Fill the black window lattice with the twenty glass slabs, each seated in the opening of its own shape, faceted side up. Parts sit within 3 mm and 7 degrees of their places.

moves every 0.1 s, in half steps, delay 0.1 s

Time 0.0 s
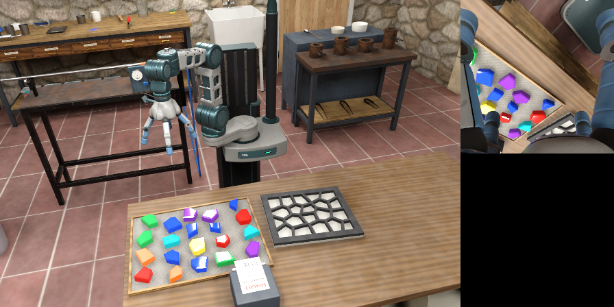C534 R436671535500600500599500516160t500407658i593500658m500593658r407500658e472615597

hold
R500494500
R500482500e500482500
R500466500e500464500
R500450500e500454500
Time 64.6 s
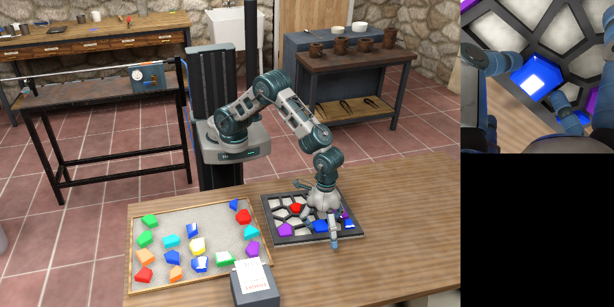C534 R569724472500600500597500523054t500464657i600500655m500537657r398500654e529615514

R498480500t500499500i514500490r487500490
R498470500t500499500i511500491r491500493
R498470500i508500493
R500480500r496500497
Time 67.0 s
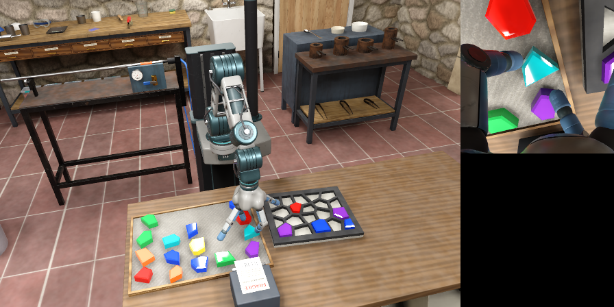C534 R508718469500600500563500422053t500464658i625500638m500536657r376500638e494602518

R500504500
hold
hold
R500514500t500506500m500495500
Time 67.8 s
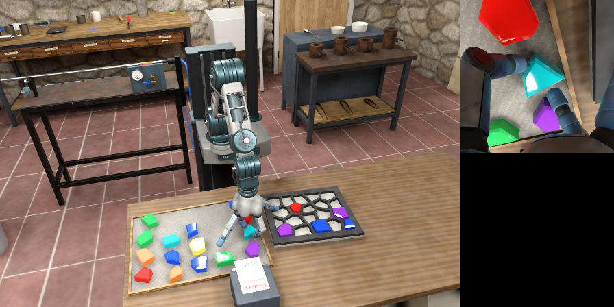C534 R508725469500600500563500422042t500470658i625500638m500531657r376500638e495604514

Rt500506500m500495500
Rm500495500
Rt500504498m500495498
Rt500511495i497500503m500485493r503500502
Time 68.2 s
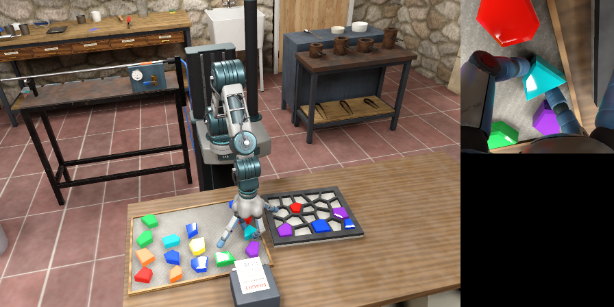C534 R508726469500600500563500422034t500475659i625500638m500528658r376500638e495605513

Rt500517491i494500506m500475487r506500505
Rt500519490i493500506m500471484r507500506
Rt500519490i493500506m500471484r507500505
Ri493500505m500470484r507500505
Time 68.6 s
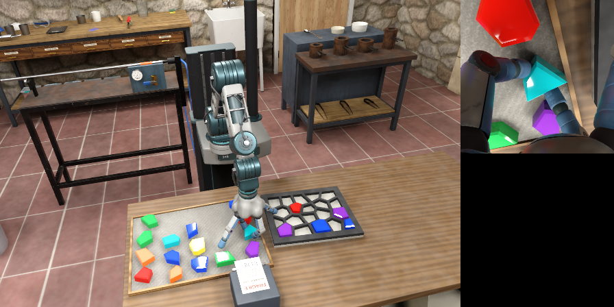C534 R508726469500600500563500422030t500477657i620500642m500527657r380500642e495605513

R500492500t500519491i493500505m500469483r507500505
R500480500t500519490i493500505m500469482r507500505
R505466505500492500500i493500505r507500505
R518456512500480500500i493500505r507500504
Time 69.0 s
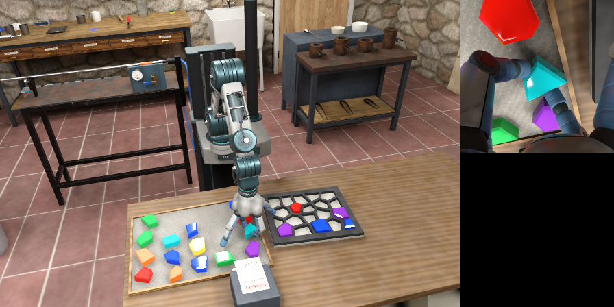C534 R508723469500600500564500423030t500477657i611500649m500526657r390500649e495604514

R530456521500464500500r507500504
R540464529500448500500i498500501r508500504
R548474533500438502500i501500499r507500504
R550482535500436502500
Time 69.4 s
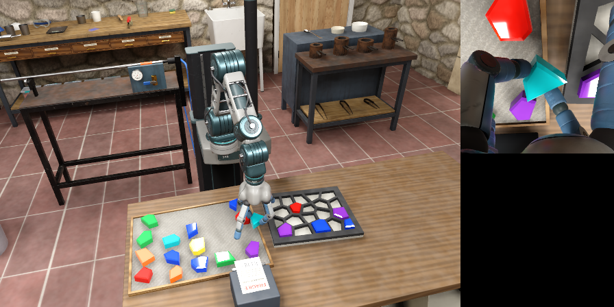C534 R515715474500600500584500445030t500477657i605500653m500526657r398500653e495600522

R551488537500436500500i499500501r504500502
R551494537502436500500i497500502
R551498537502434500500
R553500536500434500500i501500499
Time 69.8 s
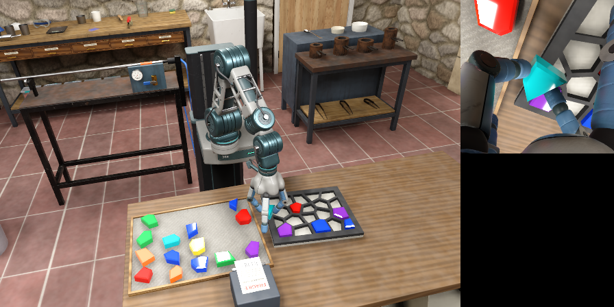C534 R525713482500600500599500489030t500477657i605500653m500526657r403500656e498599527

R550498535500436500500
R550498535500436500500t500519491i501500499m500468482
R550500535502436500500i498500501
R551500537502436500500i496500502
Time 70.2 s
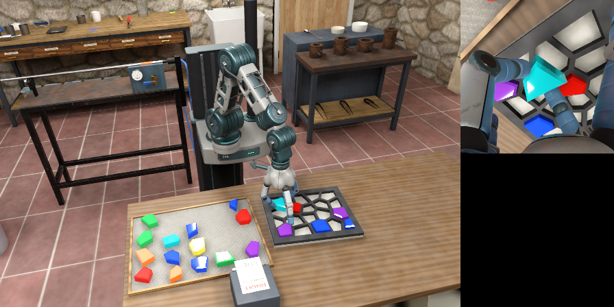C534 R536713489500600500593500537030t500477657i606500652m500526657r403500656e502598530

R551498537500436498500
R551498537500436498500i496500502
R551500537500436500500
R550500535500436500500i497500502
